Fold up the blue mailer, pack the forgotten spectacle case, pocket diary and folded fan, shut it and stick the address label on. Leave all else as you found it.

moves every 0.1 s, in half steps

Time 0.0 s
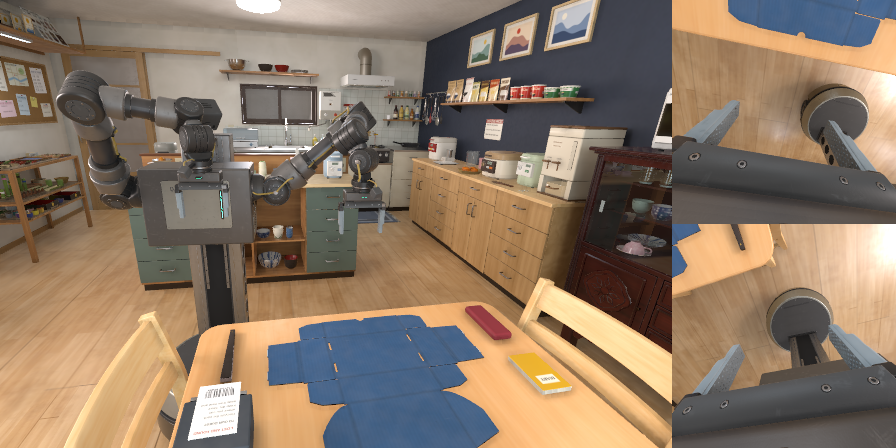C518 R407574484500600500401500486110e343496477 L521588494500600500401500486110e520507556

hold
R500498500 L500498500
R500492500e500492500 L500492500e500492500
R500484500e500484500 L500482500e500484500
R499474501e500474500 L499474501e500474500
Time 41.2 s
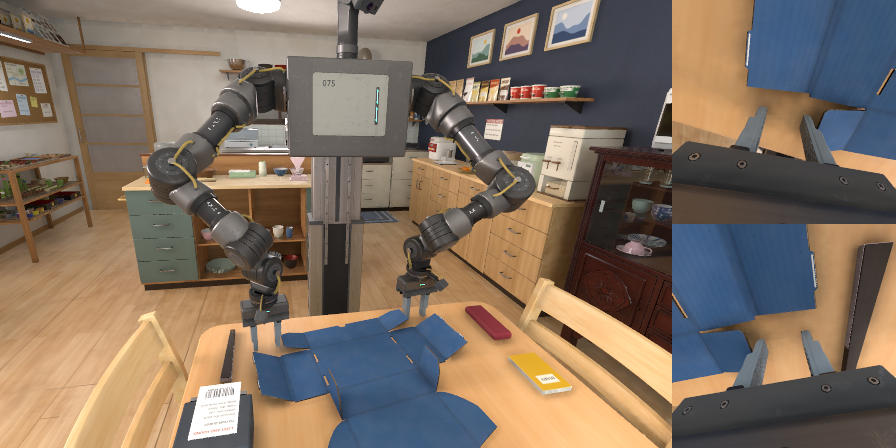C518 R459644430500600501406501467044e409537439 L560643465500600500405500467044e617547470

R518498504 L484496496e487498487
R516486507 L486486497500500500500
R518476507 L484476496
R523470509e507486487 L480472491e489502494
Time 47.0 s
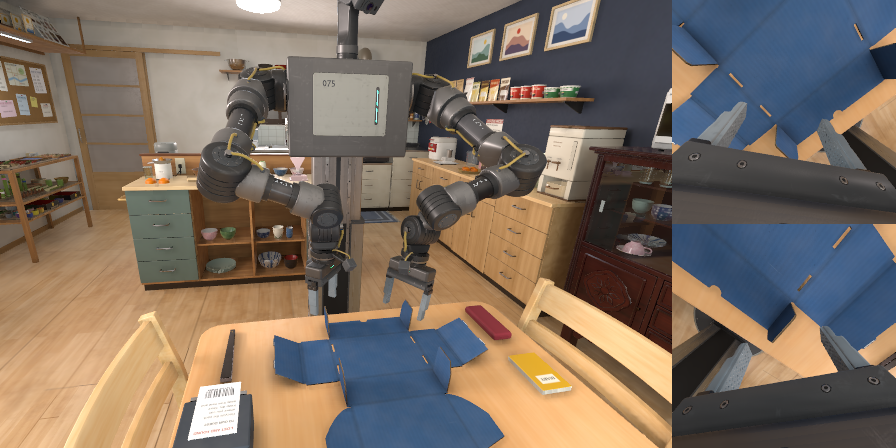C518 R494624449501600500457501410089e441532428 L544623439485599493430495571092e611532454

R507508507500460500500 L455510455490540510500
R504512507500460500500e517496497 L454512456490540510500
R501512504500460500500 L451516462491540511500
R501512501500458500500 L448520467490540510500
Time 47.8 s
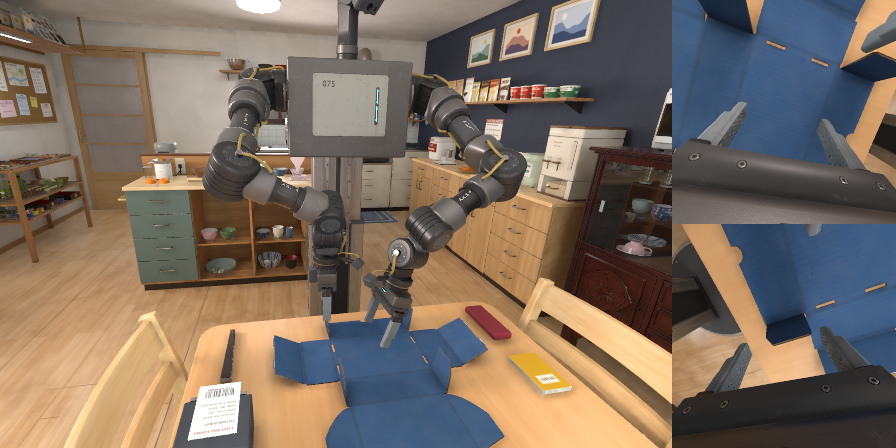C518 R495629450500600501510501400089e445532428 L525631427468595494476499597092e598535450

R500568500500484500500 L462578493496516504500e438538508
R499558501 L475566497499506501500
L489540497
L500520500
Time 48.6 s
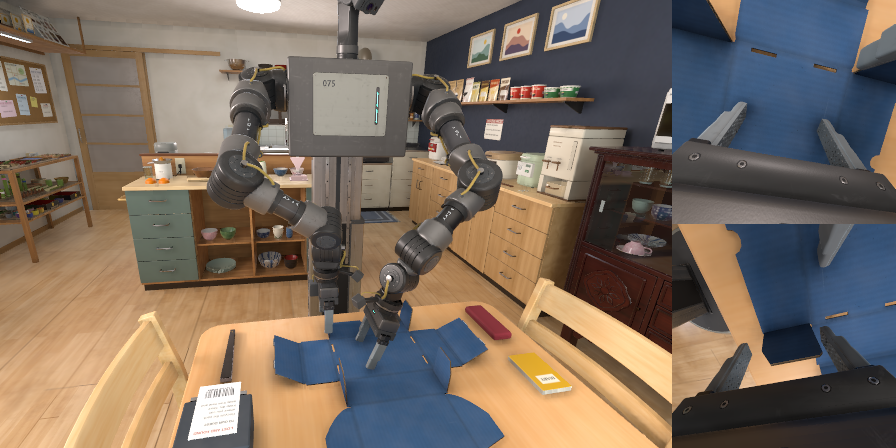C518 R495638450500600500517500401089e445537431 L520644426466594494483500599092e588542452

R503504477
R504498473
R506484472
R506464466e503466480
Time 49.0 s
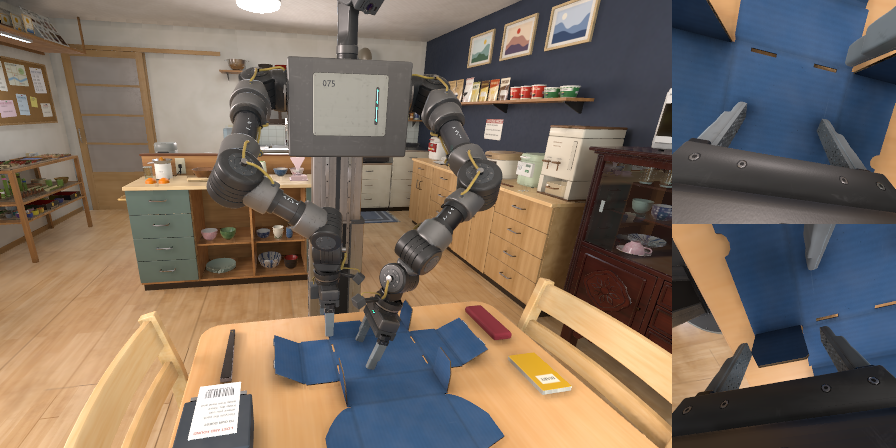C518 R496637447500600500517500401089e446536430 L520644426466594494483500599092e588542452

R506448458
R510446442
R512454427
R513470414
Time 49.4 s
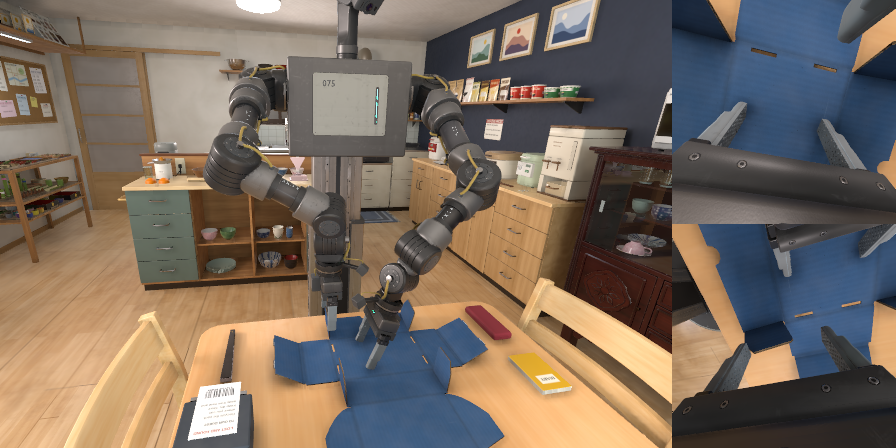C518 R498627439500600502517502401092e446527426 L520644426466594494483500599092e588542452

R513486408
R513504417
R512516427
R510522442
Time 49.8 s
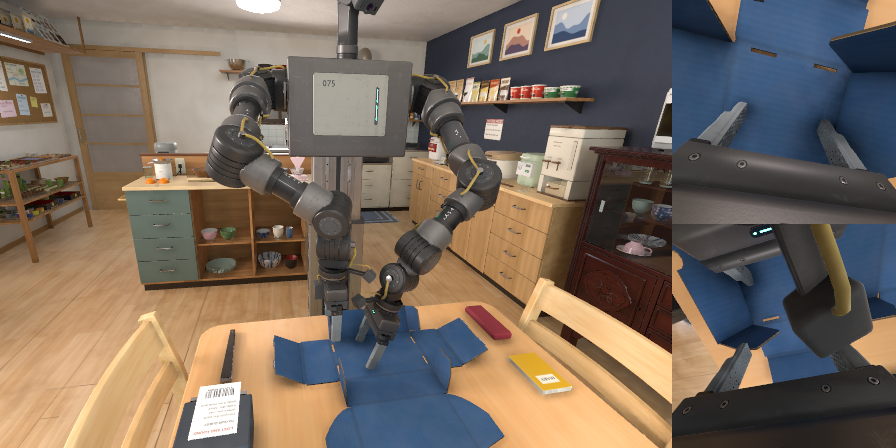C518 R500625424500600502517502401090e449524424 L520644426466594494483500599092e588542452

R507520448496500499520
R512500429e525484494
R515478404
R520484387497500500500
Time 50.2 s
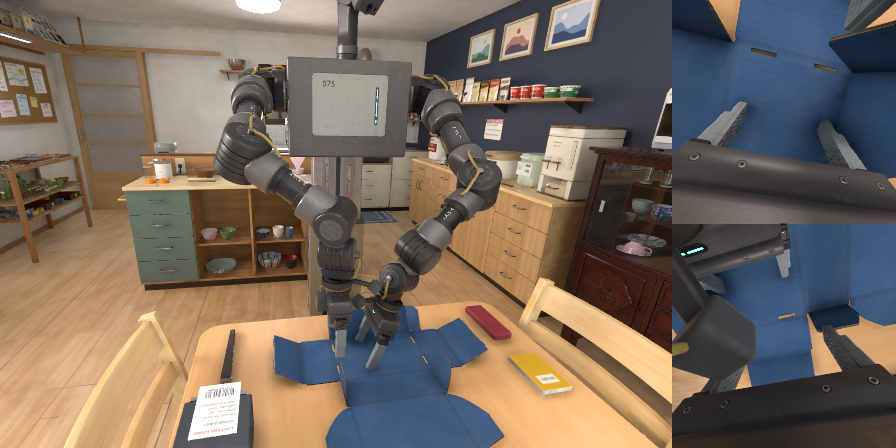C518 R502625411500600501517501401103e454521423 L520644426466594494483500599092e588542452

R517516395
R512566429
R506596466
R499582501
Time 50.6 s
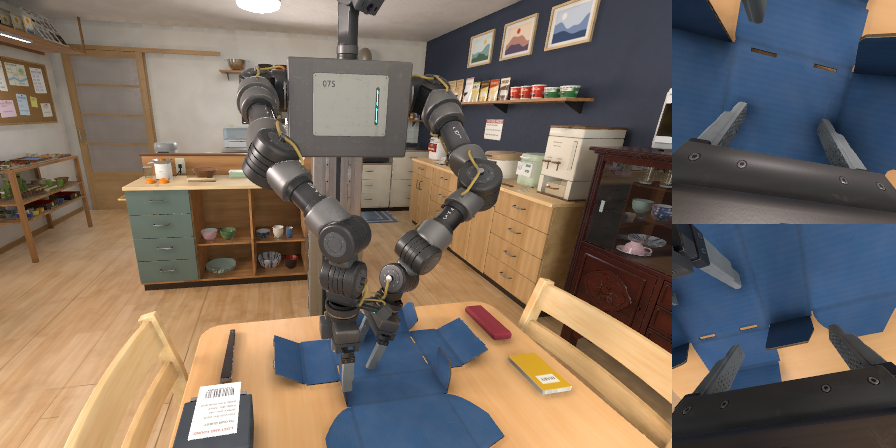C518 R504633397500600501517501401110e468527429 L520644426466594494483500599092e588542452

R499540516
R496504518
R496490521
R493470530
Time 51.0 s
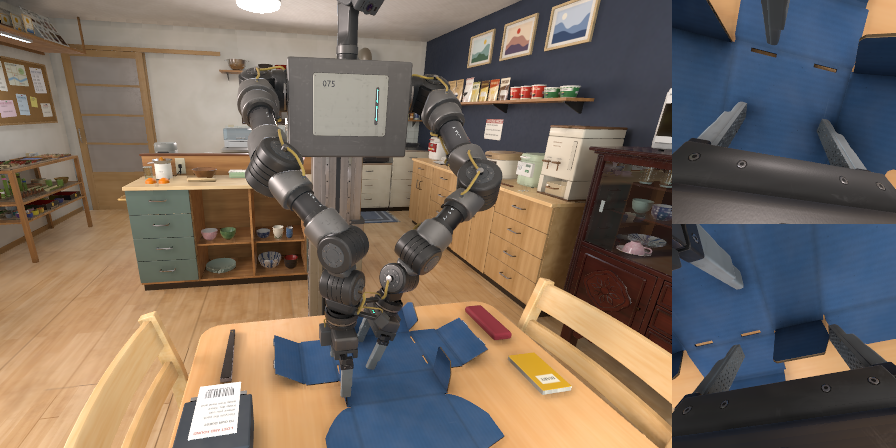C518 R504637400500600500517500401110e466529429 L520644426466594494483500599092e588542452

R491454542
R490448561507498501500e445462473
R487456575517498503500
R485472582524500504500
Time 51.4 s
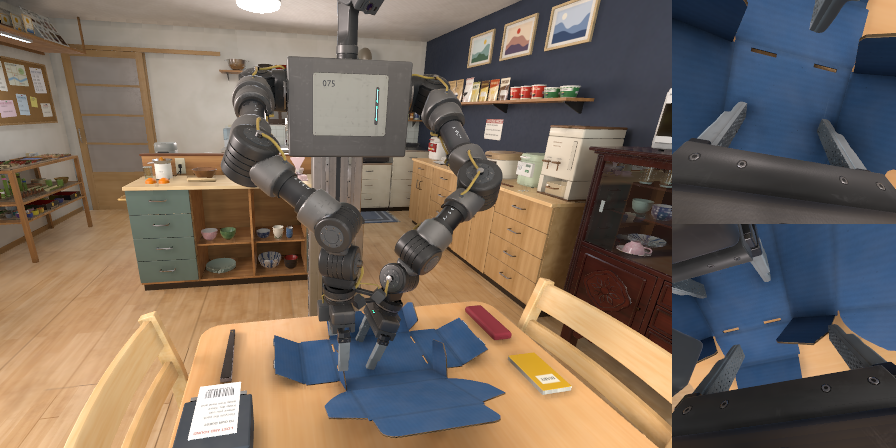C518 R503627409500600501517501401110e455522424 L520644426466594494483500599092e588542452

R485486579530500504500
R487500569530500504500
R487508561528500506500
R490518552521500504500
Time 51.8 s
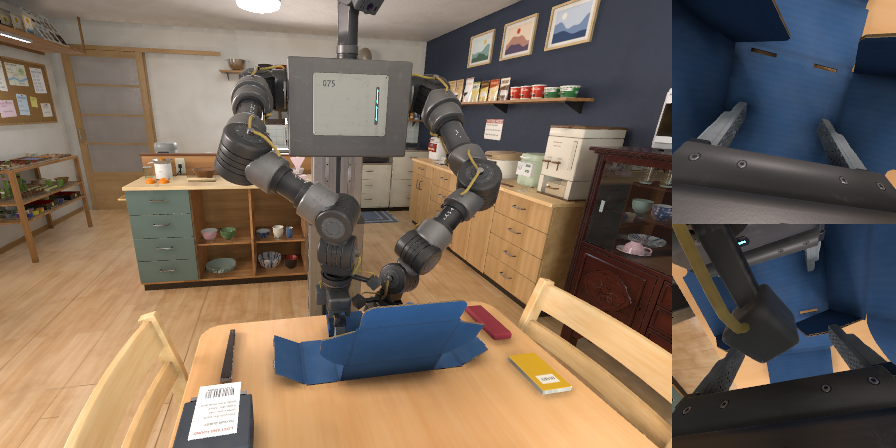C518 R500624422498599515516516403110e453523424 L520644426466594494483500599092e588542452

R491522542
R494520528
R496516513
hold
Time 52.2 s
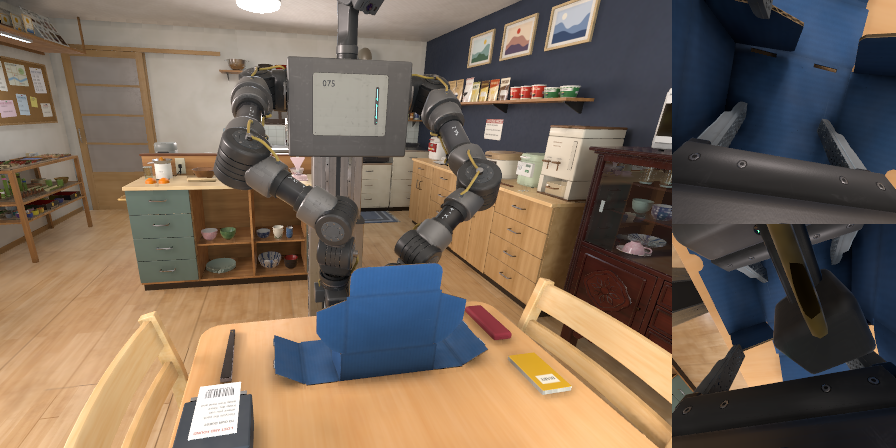C518 R499625428497598519516519403109e452525425 L520644426466594494483500599092e588542452

hold
R499518504497498500500
R500526508490498499500
R500526508490498499500
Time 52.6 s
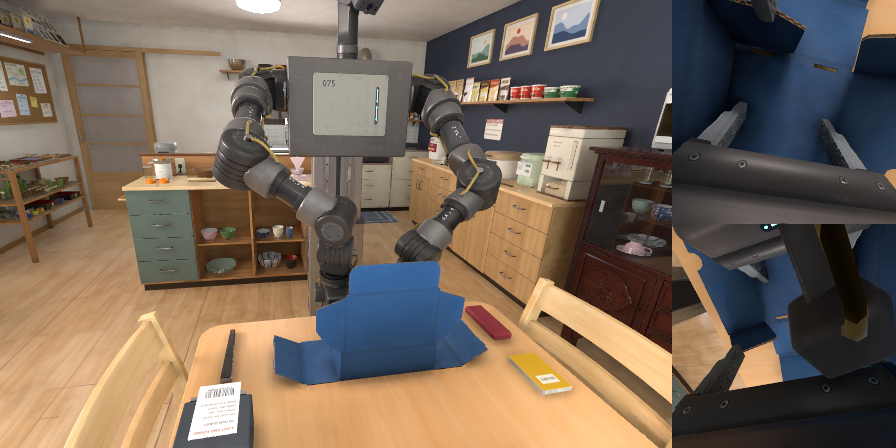C518 R499626429497599516517516403110e451525425 L520644426466594494483500599092e588542452

R500524500
R502520482490500499500
R504514465483502497500
R507512453479502496500
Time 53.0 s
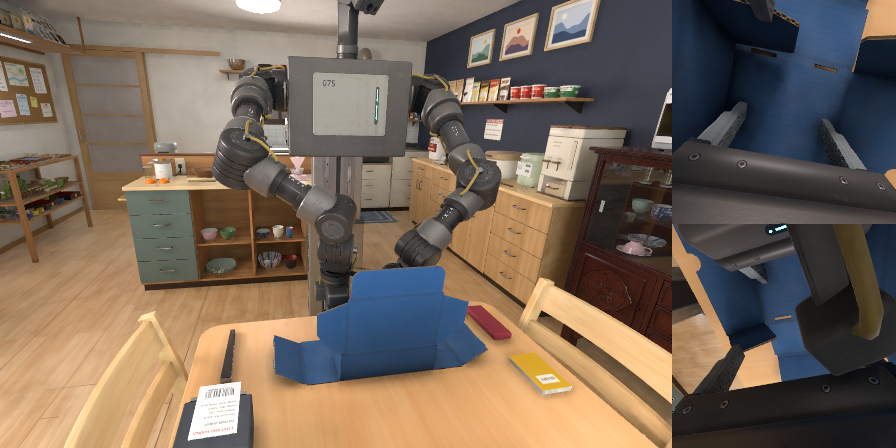C518 R500625428498599512518513402110e450525425 L520644426466594494483500599092e588542452

R506516455480500497485e499496499
R503520466486500497500e503500500
R500524480490500499473
R500524492493500499500
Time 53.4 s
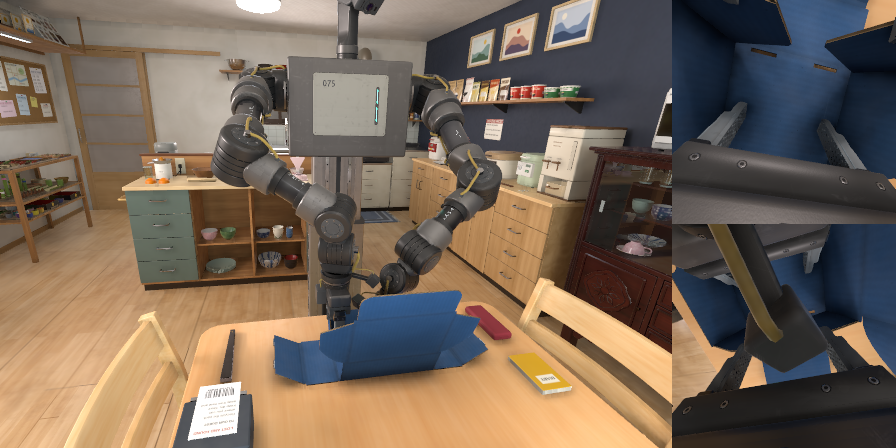C518 R501626421499600504517504402081e451523424 L520644426466594494483500599092e588542452

R499522496493500499486
R499524496493500499500
R499522496493500499487
R499524496490500499500
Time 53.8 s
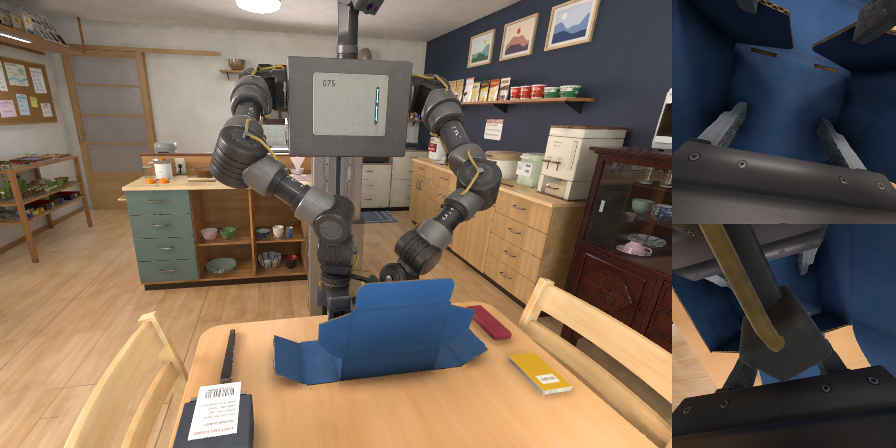C518 R501627421501600500518500402054e450524424 L520644426466594494483500599092e588542452

R499522496487500499488 L504516501
R499526496483500497500 L513480504
R499522496483500497500 L525438509501500499460
R497522500487500499500 L538408510501494499460
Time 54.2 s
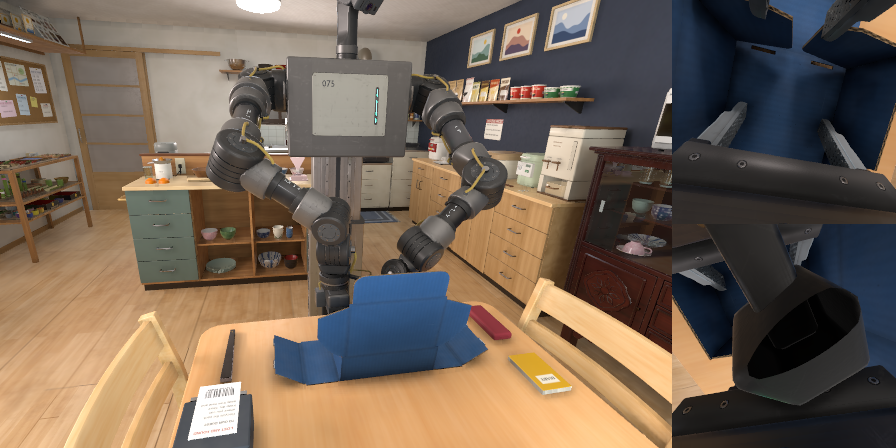C518 R501628419503599489517489402041e448526425 L522640427466594495483500599092e592539452

L549408513501486499460e581446491
L561430516506474497460
L568448517509466494460
L575464519510460493460
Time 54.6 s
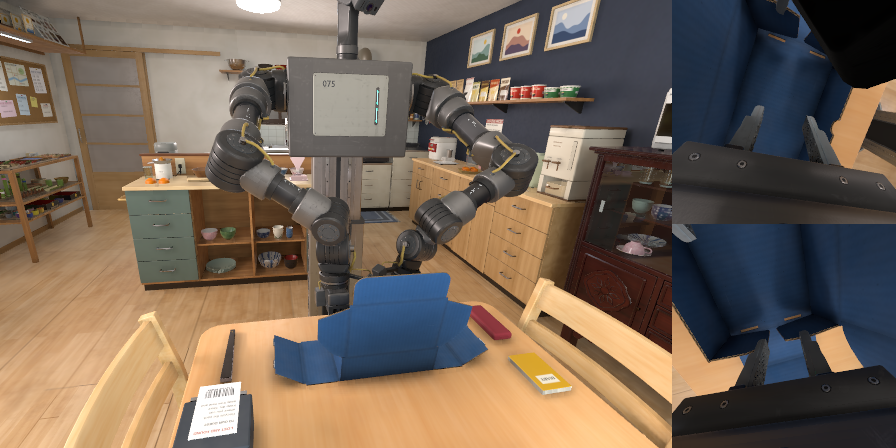C518 R501628419503599485517485403040e448526425 L533625430469595492469498595044e607531452

L578472519509460494463
L581478519509460494500
L581482519509460494500e559482526
L579488517509460494500e555482527
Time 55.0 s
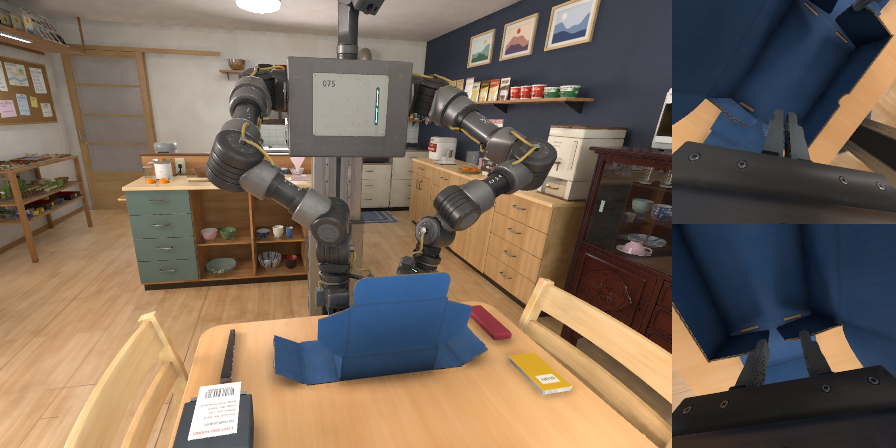C518 R501628419503599485517485403040e448526425 L548620434475596489444495583004e620528457

L582494517510460496500e552484530
L583498516511458494500
L585502515510458493500
L583506513509460494500
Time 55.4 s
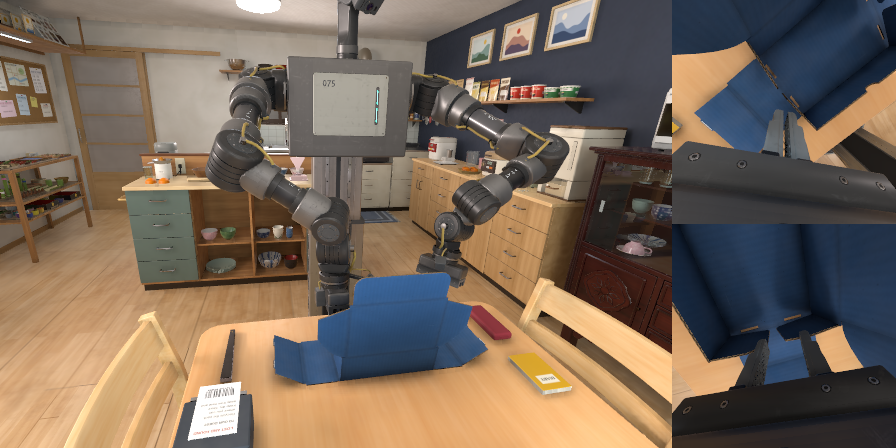C518 R501628419503599485517485403041e448526425 L564619437482598490423493564004e630525463

L583508510509460494500
L585510506509460494500
L583512502509460494500
L582518498509460494500e527490524
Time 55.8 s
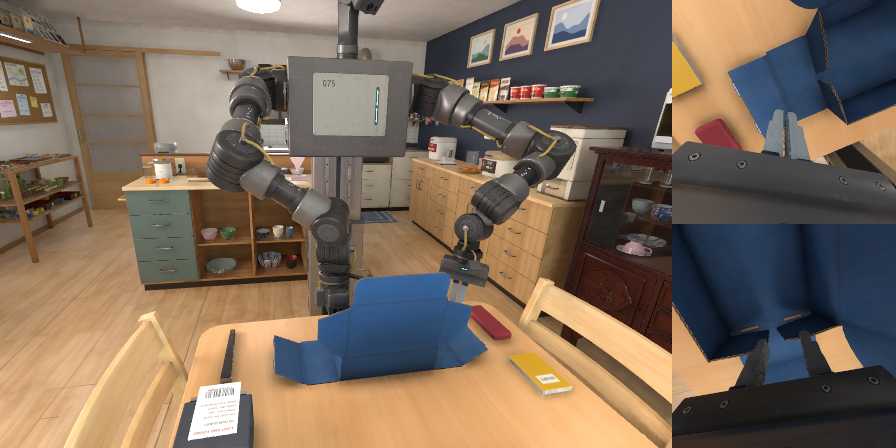C518 R501628419503599485517485403041e448526425 L580620439488599491409493541004e638524470

L579524495509460494500
L574536495510460493500
L566548499510460493500
L549562502507460493500
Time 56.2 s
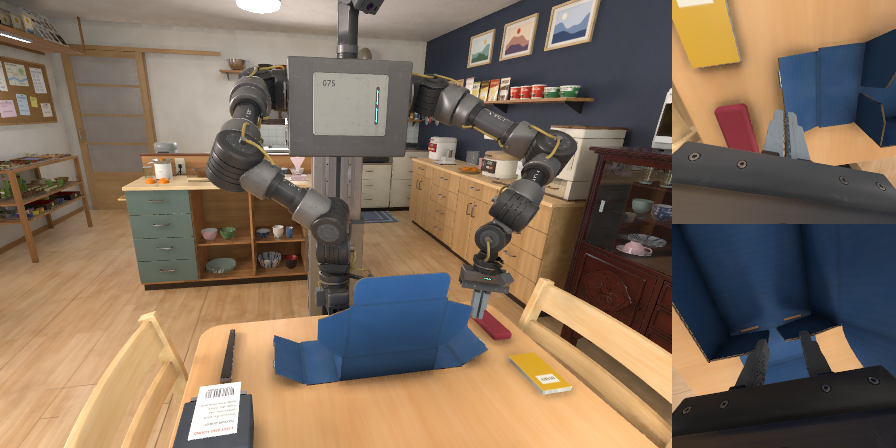C518 R501628419503599485517485403041e448526425 L595627438494600495401495514004e641525473

L534574503507460493500
L516582501507460493500
L504580499509462494500
L499554499504476496500
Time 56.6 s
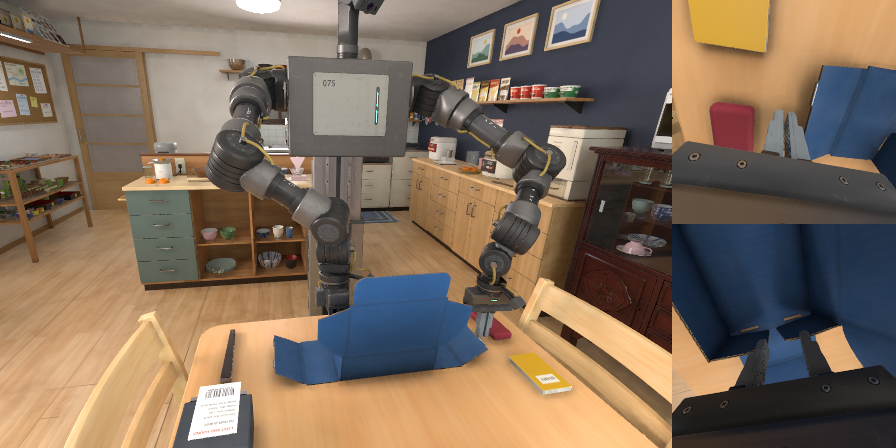C518 R501628419503599485517485403041e448526425 L599641439499600499401499487004e635534473

L499522499501490499500
hold
hold
hold
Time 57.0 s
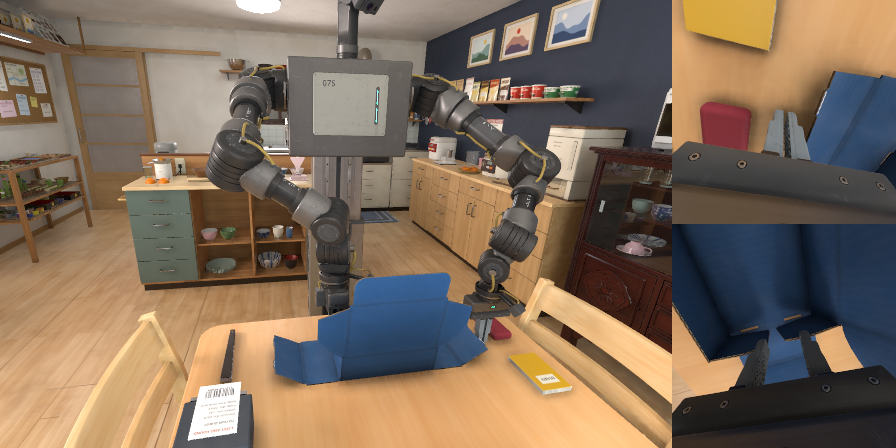C518 R501628419503599485517485403040e448526425 L599644439500600500401500483004e633536473

hold
L500502497
L499502496
L499502496
L499502496
hold
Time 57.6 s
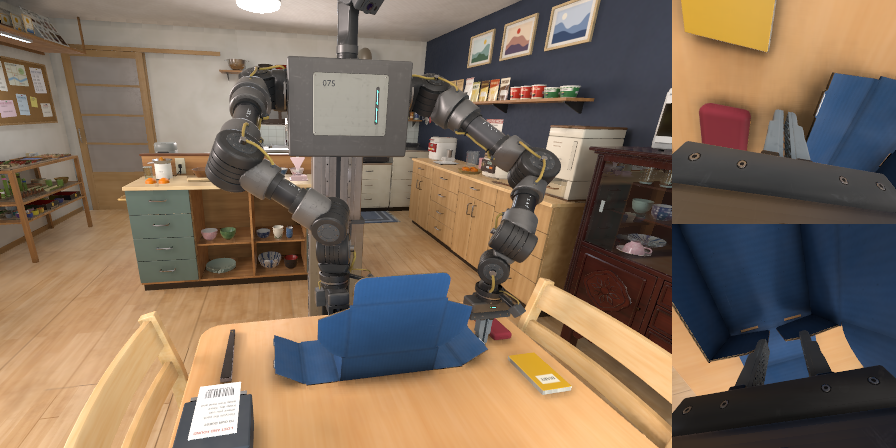C518 R501628419503599485517485403040e448526425 L599644439500600500401500483004e633536473

hold
hold
R496520504504500501491 L496500499497500508500e511494506
L490500499493500518500
L487500499490500524500
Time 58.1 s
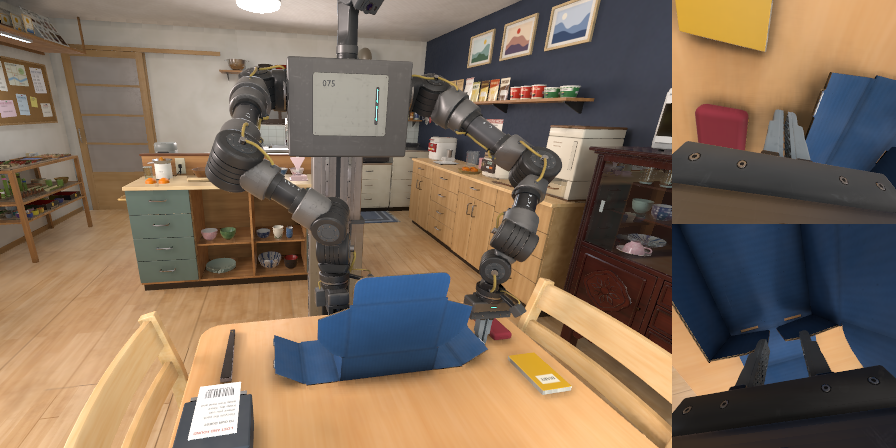C518 R501629419503599486517485403034e448526425 L598644438495600498402494483004e635535474

R499518501 L486498500491500523500
L479484496494500517500
L472468491
R497516500 L462460490499500510500
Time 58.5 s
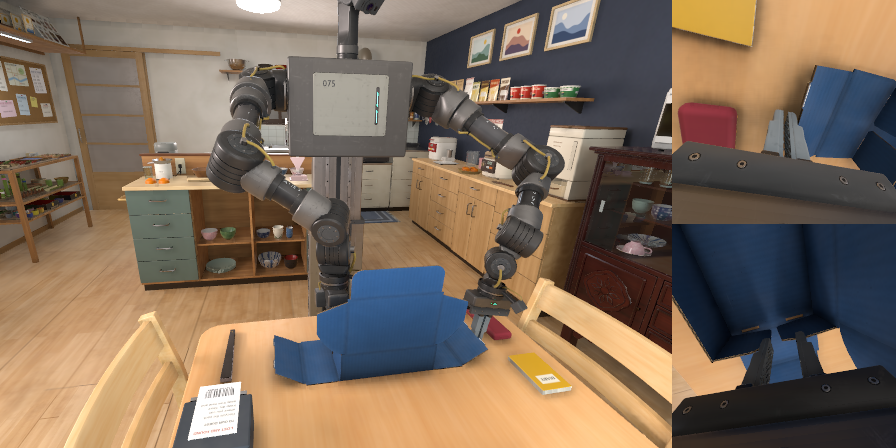C518 R501629420503599486517486403030e448526425 L594641438483598493403482484004e638534478

L453462490499500516500
L445474487496500524500
L439488487494500528500
L449516488496500527500
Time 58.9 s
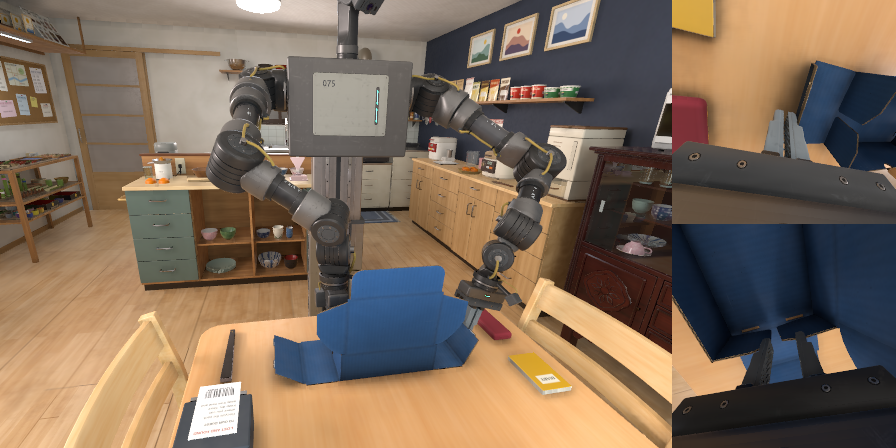C518 R501629420503599486517486403030e448526425 L585635436470595491406469484004e640534480

L465538493497500523500e484528507
L480532494497500514500e489520506
L489506497494498506520e501504507
L492474497492496500500
